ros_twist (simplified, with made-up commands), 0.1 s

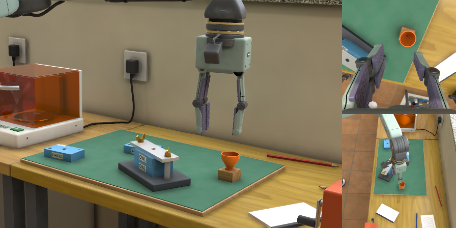R 753 -113 115, -1 0 -100, 49 -87 0, 48. Camera 52 -766 346, 65 72 -22, 75 -66 3

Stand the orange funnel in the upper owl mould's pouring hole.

twist: {linear: {x: 0.045, y: -0.008, z: -0.018}, angular: {x: 0.00, y: 0.05, z: 0.05}}
gripper: {position: 0.048}
